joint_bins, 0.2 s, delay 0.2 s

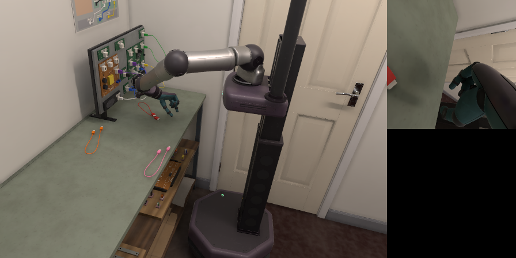R joints -36 89 -54 82 -149 -78 -102, 410 -67 915, -55 17 -82, -35 -93 5, 23, tips 15 21 124, 15 73 125, 6 43 74, -10 40 66, -22 40 60. Torso joints 863. Base. Camera 120 1258 1667, 11 -84 -53, -98 -17 7

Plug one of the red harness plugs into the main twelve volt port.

144 139 119 90 133 109 134 61 128 128 128 128 128 128 128 128 128 128 128 128 128 128 128 129 128 128 128
